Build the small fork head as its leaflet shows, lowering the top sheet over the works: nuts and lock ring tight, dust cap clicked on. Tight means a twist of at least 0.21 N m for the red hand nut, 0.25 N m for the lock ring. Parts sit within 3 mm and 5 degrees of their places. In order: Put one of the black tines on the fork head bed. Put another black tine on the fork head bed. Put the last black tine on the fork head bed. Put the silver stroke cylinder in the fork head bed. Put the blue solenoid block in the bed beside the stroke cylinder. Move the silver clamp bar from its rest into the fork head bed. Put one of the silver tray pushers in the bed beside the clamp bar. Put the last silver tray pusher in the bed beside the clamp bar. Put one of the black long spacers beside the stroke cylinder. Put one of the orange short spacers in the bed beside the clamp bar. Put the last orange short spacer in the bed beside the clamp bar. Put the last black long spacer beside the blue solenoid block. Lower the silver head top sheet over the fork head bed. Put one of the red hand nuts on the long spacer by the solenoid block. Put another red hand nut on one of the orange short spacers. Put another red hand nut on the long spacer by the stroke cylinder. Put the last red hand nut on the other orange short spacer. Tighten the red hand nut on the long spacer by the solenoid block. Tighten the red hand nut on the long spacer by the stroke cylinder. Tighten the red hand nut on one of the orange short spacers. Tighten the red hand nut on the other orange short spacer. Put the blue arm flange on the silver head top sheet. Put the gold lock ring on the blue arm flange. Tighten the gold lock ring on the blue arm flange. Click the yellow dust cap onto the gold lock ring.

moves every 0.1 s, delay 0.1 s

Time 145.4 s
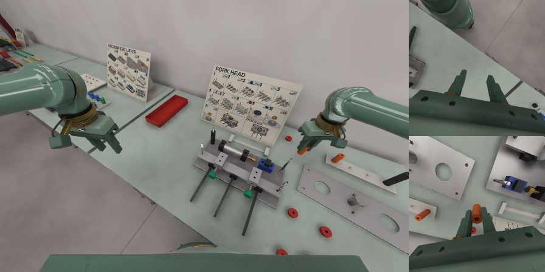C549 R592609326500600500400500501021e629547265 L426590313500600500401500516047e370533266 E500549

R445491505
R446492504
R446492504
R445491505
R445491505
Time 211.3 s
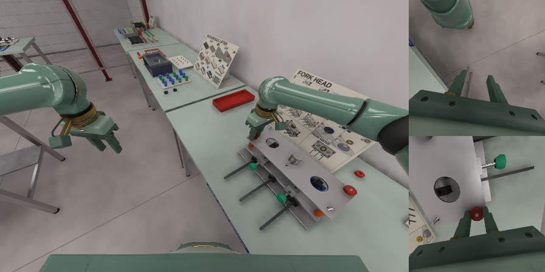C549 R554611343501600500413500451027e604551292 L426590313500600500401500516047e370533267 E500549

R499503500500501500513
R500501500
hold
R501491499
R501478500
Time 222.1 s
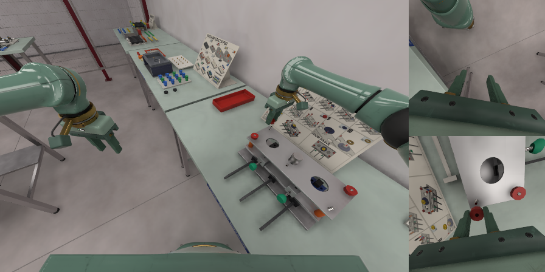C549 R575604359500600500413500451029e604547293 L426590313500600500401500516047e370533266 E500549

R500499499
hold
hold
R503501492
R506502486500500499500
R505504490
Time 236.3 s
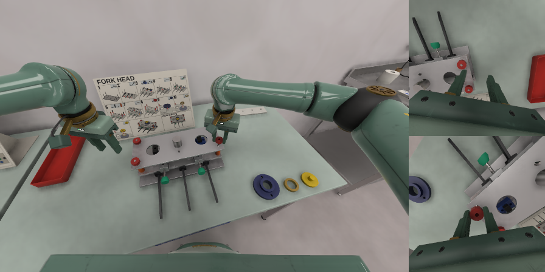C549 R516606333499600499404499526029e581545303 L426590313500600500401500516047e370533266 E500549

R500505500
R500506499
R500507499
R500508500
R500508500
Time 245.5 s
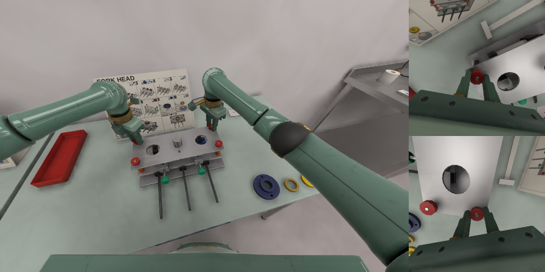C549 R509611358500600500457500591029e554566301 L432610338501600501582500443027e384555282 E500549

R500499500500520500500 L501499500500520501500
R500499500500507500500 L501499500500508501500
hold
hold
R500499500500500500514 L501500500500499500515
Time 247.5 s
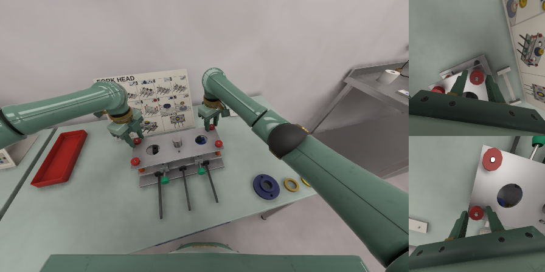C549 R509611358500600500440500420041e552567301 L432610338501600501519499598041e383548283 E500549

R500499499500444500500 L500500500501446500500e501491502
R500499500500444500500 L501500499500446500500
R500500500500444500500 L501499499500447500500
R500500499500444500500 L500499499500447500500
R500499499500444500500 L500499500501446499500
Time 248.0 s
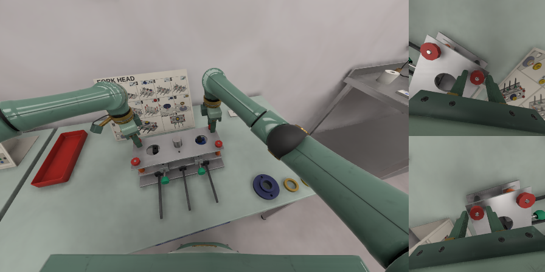C549 R509611358500600500538500408041e552567301 L432610338500600501428499570041e384544284 E500549

R500499500500444500500 L500500500501446499500
R501500500501444501500 L500499500500446500500
R501500500500444501500 L501499500500446500500
R501500499500444500500 L501499499500446500500e501489502
R499499499500444500500 L500500499500446499500
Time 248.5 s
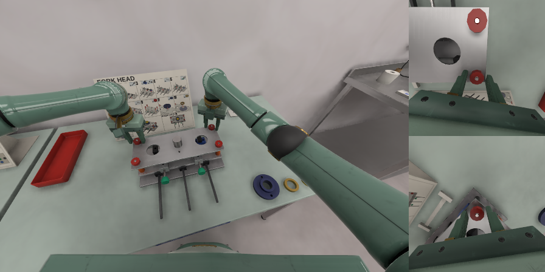C549 R509611358500600500597500476041e552568301 L432610338500600501401500487041e384541285 E500549

R500499499501444500500 L500499499500446499500
R500499500501444500500 L500499500501446500500
R501500500500445500500 L501499499501446500500
R500499500500446500500 L500499499500448500500
R500499499500453500500 L500499500500455500500
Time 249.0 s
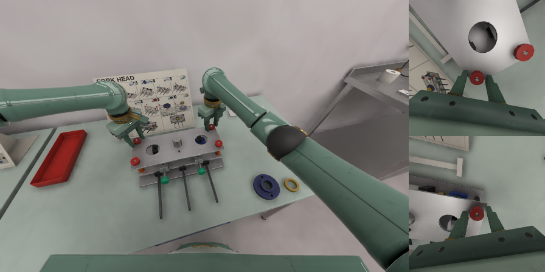C549 R509611358500600500564500577041e552568300 L432609338500600501466501406041e385535286 E500549

R500500499500463500500 L500500500500465500500
R500500500500480500500 L500500499500480500500
R500499500500493500500
hold
hold
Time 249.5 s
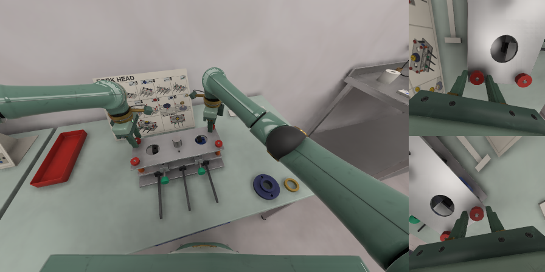C549 R509610358500600500524500597041e552568300 L432609338500600501508501400041e385534286 E500549

hold
hold
L501499500
hold
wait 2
R500500499500500500460 L500500499500500500460
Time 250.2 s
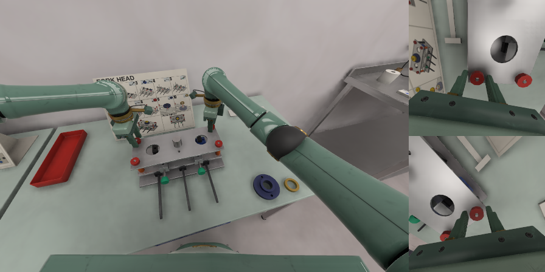C549 R509610358500600500524500597041e551568300 L432609338500600501507501400041e386534286 E500549

hold
hold
hold
R500500500500508500500 L500500500501507500500
R500500500500521500500 L500500500500520500500
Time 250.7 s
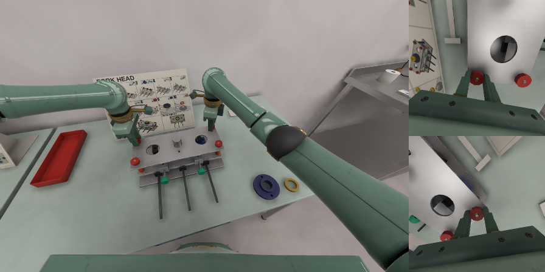C549 R509610358500600500525500597028e551568300 L432609338500600501507501400028e385534286 E500549

R500500500500535500500 L500500500500535500500
R500500499500546500500 L500500500500547500500
R500500499500553500500 L500500500500554500500
R500500499500555500500 L500500500500555500500
R500500499500556500500 L500500501500556500500
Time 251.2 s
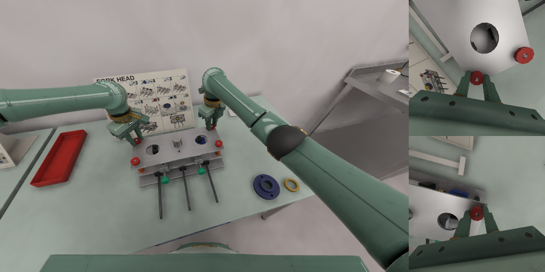C549 R509610358500600500585500553028e552568301 L432609338500600501436501423028e384538285 E500549

R500500499500557500500 L500500501500556500500e500505500
R499500499500556500500 L500500501500556500500
R499500499500556500500 L501500501500556501500
R499500499500556500500 L501500501500556501500
R499500499500556500500 L501500501500556500500
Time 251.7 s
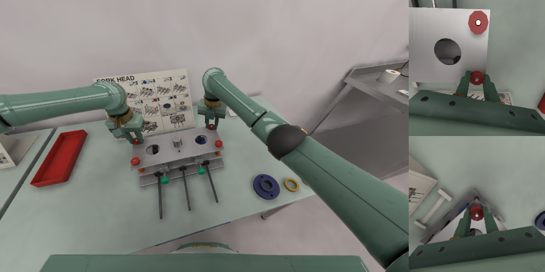C549 R509611358500600500589500454028e552567301 L432610338500600501401500515028e384542285 E500549

R499500499500556500500 L501500501500557500500
R499500499500555501500 L502500501500556500500
R499500499500556501500 L502500501500556500500
R499500499500556500500 L502500500500556500500
R499500500500556500500 L501500500500556500500
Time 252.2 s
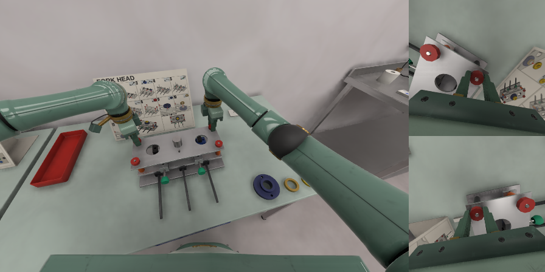C549 R509611358500600500506500400028e553567301 L432610338500600501463499593027e383546284 E500549

R499500500500556500500 L501500500500556500500
R499500500500556500500 L501500500500556500500
R499500500500556500500 L501500500500556500500
R499500500501557500500e499501498 L501500500500556501500
R499500500501556500500 L501500500500556501500
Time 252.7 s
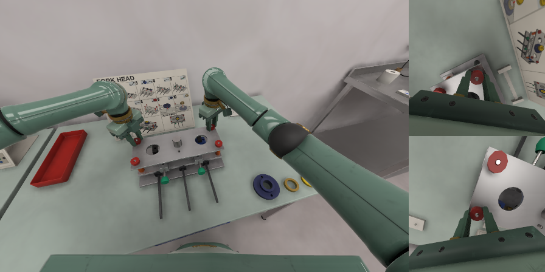C549 R509611358500600500418500443028e553566301 L432610338501600501560499580027e383550283 E500549

R499500500501556500500 L501500500499557500500
R499500500500556500500 L501500499499557500500
R499500500500556500500 L501500499499556500500
R499500500500556500500 L501500499499556501500
R499500500500556500500 L501500499499556501500e501504500
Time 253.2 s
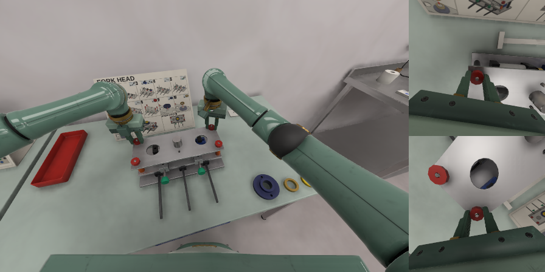C549 R509611358500600500409500541028e553567301 L432610338501600501599499490027e384555282 E500549

R500500500500556500500 L501500499499556501500
R500500500500551500500 L501500499500551501500
R500500500500542500500 L501500499500542501500
R500500500500529500500 L501500499500529501500
R500500500500514500500 L501500499500514501500
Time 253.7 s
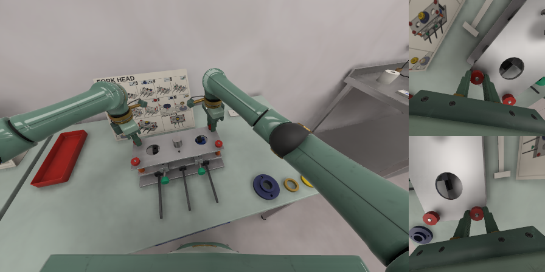C549 R509611358500600500475500597028e553566301 L432610338501600501555501416027e384557282 E500549

hold
hold
R500500500500499500514 L501500499500500501515
R500500500500499500513 L501500500500500501514
hold
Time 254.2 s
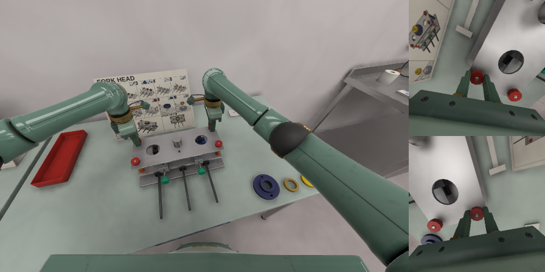C549 R509611358500600500482500598042e553566301 L432610338501600501548501412042e384557282 E500549

hold
R500499499500498500500 L499499499500497500500
R500499499500486500500 L500499499500486500500
R500499499500472500500 L500499499500472500500
R500499500500459500500 L500500500500459500500
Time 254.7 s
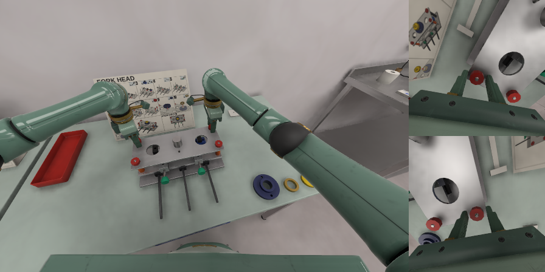C549 R509611358500600500468500595041e553566301 L432610338500600501560501420041e384556283 E500549

R500500500500450500500 L500500500501449500500
R500500499501445500500 L501499499501444500500
R500500499500445500500 L500499499500444500500
R501499500500444500500 L500499500500444500500
R500499500500444500500 L500500500501444500500
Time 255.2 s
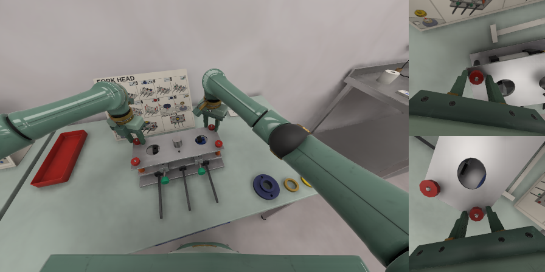C549 R509611358500600500408500540041e553567301 L432610338500600501600500492041e384554283 E500549

R500499499500445500500 L501500499501445500500
R500499499500445500500 L500499499501444500500
R500500499500445500500 L500499499500444499500
R500500500500445500500 L500499500500444499500
R500499500500445500500 L500499500500445500500e500489502
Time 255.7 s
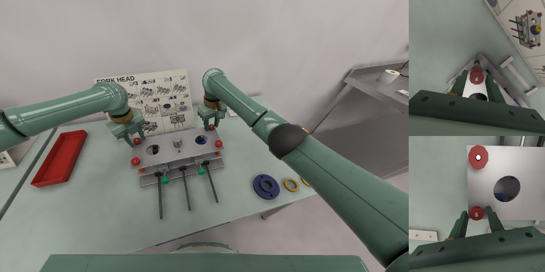C549 R509611358500600500418500443041e552567301 L432610338500600501558499582041e384550283 E500549

R500499500500445500500 L501499499500445500500
R500500499500444500500 L501499499500444500500
R500500499500444500500 L500500499500444500500
R500499500501444500500 L500500500501444500500
R501499500501445500500 L500500500501444500500
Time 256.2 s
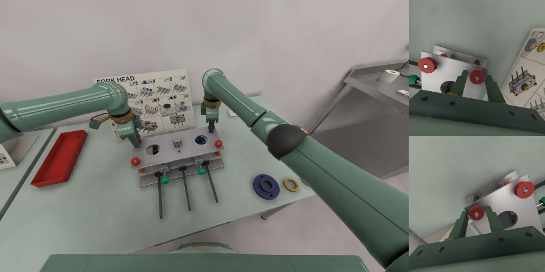C549 R509611358500600500516500401041e552567301 L432610338500600501451499587041e384545284 E500549

R501500499500445500500 L500499500500444500500
R500500499500444500500 L500499499500444499500
R500500500500445500500 L500499499500444500500
R500499500500445500500 L500499499500444500500
R500499499500444500500 L501499500501444500500
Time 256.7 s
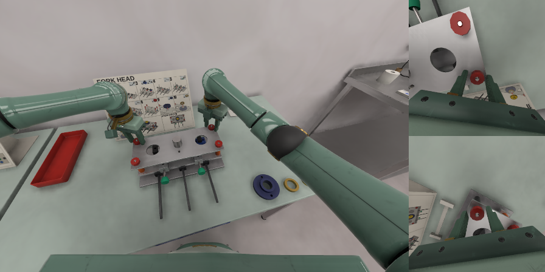C549 R509611358500600500592500462041e552568301 L432610338500600501400500503041e384541285 E500549

R500500499500444500500 L501500499501444500500e501489501
R500500499500444500500 L501499499501444499500
R500499500500445501500 L500499500500444499500
R500499500500445501500 L500500500500444500500
R501500500500447500500 L500499500500446500500
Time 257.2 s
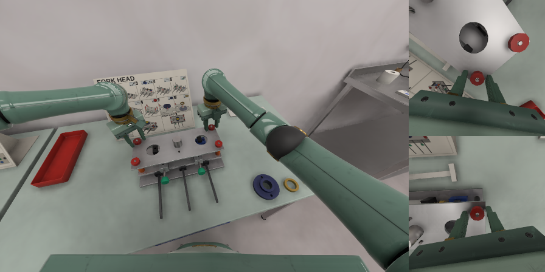C549 R509611358500600500581500559041e551568300 L432610338500600501446501416041e385537286 E500549

R501500499500454500500 L500499499501454500500
R500499499500464500500 L500499499501464500500
R500499500500479500500 L500500499500479500500
hold
hold
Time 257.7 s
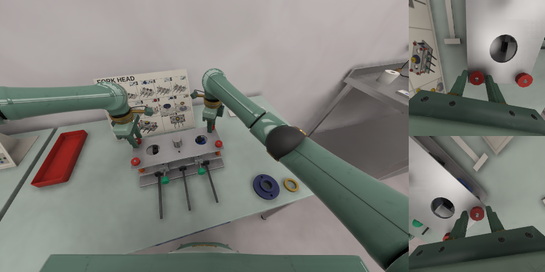C549 R509611358500600500529500596041e551568300 L432610338500600501508501400041e386535286 E500549

hold
R500499499501500500460 L501499499500501500460
hold
hold
hold
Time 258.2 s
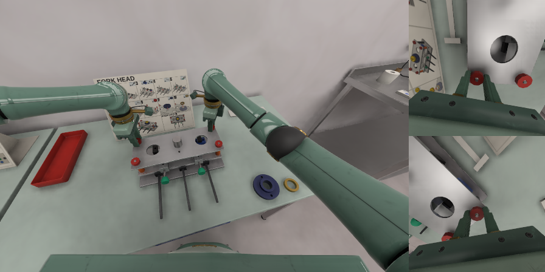C549 R509611358500600500529499596028e552568300 L432610338500600501507501400029e386535286 E500549

R500500499500503500500 L500499500500502500500
R500500499500514500500 L500499500500513500500
R500500499500527500500 L500499500500527500500
R500500499500541500500 L500499500500541500500
R500500499500551500500 L500499500500551500500
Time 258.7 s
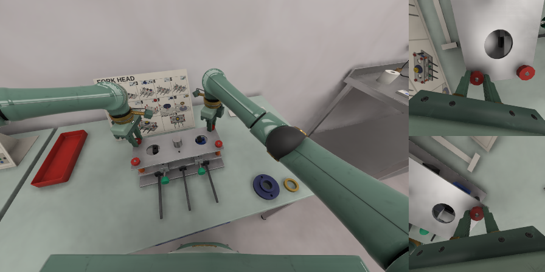C549 R509611358500600500561499579028e552568300 L432610338500600501472501404029e385536286 E500549

R500500499500555500500 L500499500500555500500
R500500499500556500500 L500499500500556500500
R500500499500556500500 L500499501499556500500
R500500499500556500500 L501499501499556500500
R500500499500555500500 L501499501500555501500e500504500
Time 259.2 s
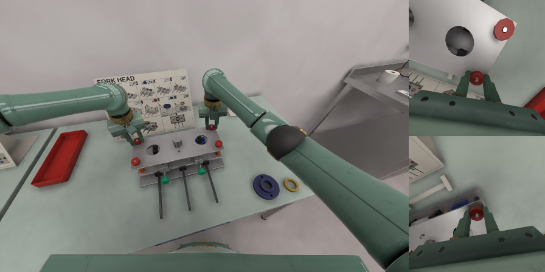C549 R509611358500600500599500490028e552568301 L432610338501600501404501474029e384541285 E500549

R499500499500556500500 L501499501500556501500
R499500499500556500500 L501499501500556501500
R499500499500556500500 L501499501500556500500
R499500499500556500500 L502499501500556500500
R499500499500556500500 L502499501500556500500
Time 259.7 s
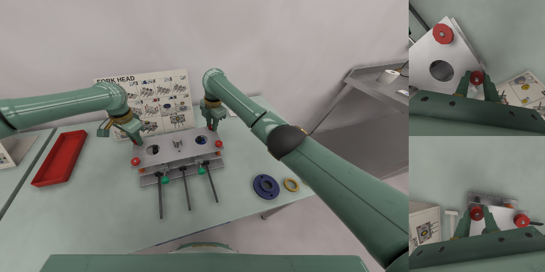C549 R510611358501600500543500410028e552568301 L432610338500600501427500568029e384544284 E500549

R499500499500556500500 L502499501500556500500
R498500499500556501500 L502499500500556500500
R498500500500556501500 L502499500500556500500
R498500500500556501500 L502499500500556500500
R499500500500556500500 L503499500500556500500
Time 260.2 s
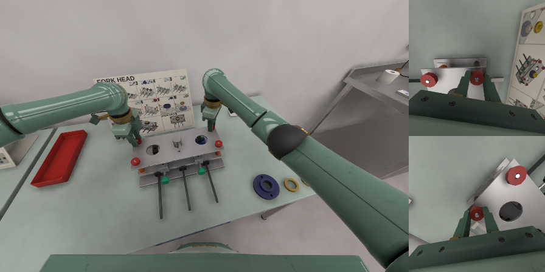C549 R509611358500600500446500416028e552567301 L431610338500600501520499598029e383549284 E500549

R499500500501556500500 L503499499499556500500
R499500500501556500500 L502499499499556500500
R499500500501556501500 L502500499499556500500e501504500
R499500500501556501500 L502499499499556500500
R499500500501556500500 L502499499499556501500
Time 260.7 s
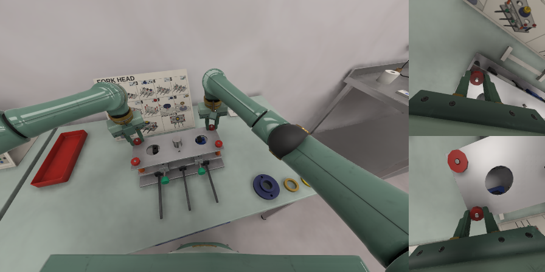C549 R509612358500600500400500503028e553567301 L432611338501600502594499534029e384552283 E500549

R499500500500556500500 L501499498499556501500
R499500500500556500500 L501499498499557501500
R500500500501556500500 L501500498499556501500
R500500500501555500500 L501500498499555501500
R500500500501547500500 L500500498499547501500
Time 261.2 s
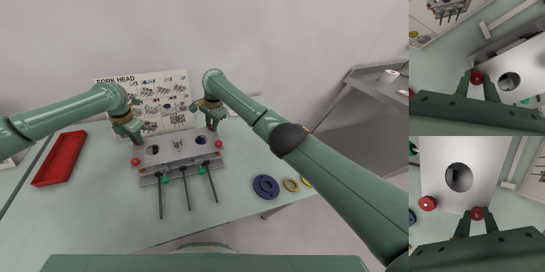C549 R509612357500600500450500587028e553566301 L432611338501600501578500438029e384556282 E500549

R500500500500536500500 L500500499500536501500
R500500500500520500500 L500500499500521501500
R500500500500507500500 L500500499500508501500
hold
hold
